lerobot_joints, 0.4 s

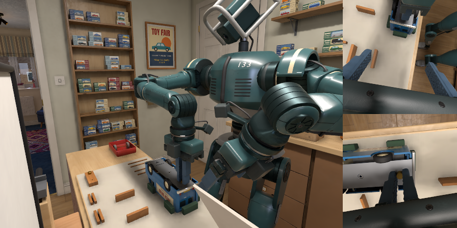R joints 85 2 -95 82 -94 84 -101, 430 68 97, 0 0 -100, -1 100 0, 12. L joints 64 59 -61 99 -72 81 -62, 447 211 163, -7 -56 -82, -99 13 0, 100. Torso joints 450. Base. Camera 773 432 390, -63 -75 -21, -76 64 -2
{"right_j1.pos": 85.1, "right_j2.pos": 2.2, "right_j3.pos": -95.0, "right_j4.pos": 81.7, "right_j5.pos": -94.0, "right_j6.pos": 84.4, "right_j7.pos": -100.7, "right_grip.pos": 10, "left_j1.pos": 63.9, "left_j2.pos": 59.4, "left_j3.pos": -61.1, "left_j4.pos": 99.3, "left_j5.pos": -71.5, "left_j6.pos": 81.0, "left_j7.pos": -62.1, "left_grip.pos": 91, "t1.pos": 450.0, "forward.pos": 0.0, "left.pos": 0.0, "turn_left.pos": 0.0}

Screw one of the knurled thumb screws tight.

{"right_j1.pos": 84.2, "right_j2.pos": 2.2, "right_j3.pos": -94.0, "right_j4.pos": 81.6, "right_j5.pos": -95.0, "right_j6.pos": 85.5, "right_j7.pos": -48.6, "right_grip.pos": 0, "left_j1.pos": 63.9, "left_j2.pos": 59.4, "left_j3.pos": -61.1, "left_j4.pos": 99.4, "left_j5.pos": -71.5, "left_j6.pos": 81.0, "left_j7.pos": -62.1, "left_grip.pos": 91, "t1.pos": 450.0, "forward.pos": -0.1, "left.pos": -0.2, "turn_left.pos": 0.0}
